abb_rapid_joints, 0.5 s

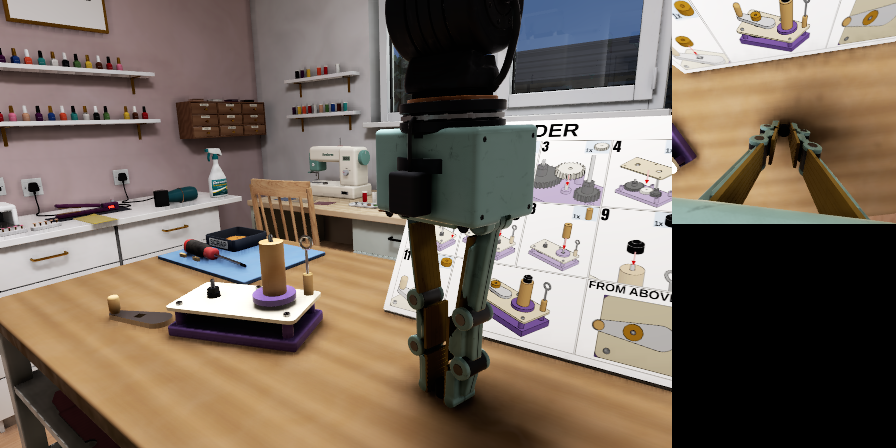R joints 18 40 127 0 13 7, 598 -188 25, 0 0 -100, -43 -90 0, 20. Torso joints 160. Base. Camera 208 -296 270, 84 49 -22, 50 -87 -4
MoveAbsJ [18.4,39.6,127.3,0.4,13.3,6.9], vmax, fine, tool0;
g_MoveTo 20.0;
Set_torso [160.4];
Set_base [0.0,0.0,0.0];

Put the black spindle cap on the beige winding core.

MoveAbsJ [15.7,35.9,127.5,0.4,16.6,6.6], vmax, fine, tool0;
g_MoveTo 0.0;
Set_base [-0.1,0.1,0.0];
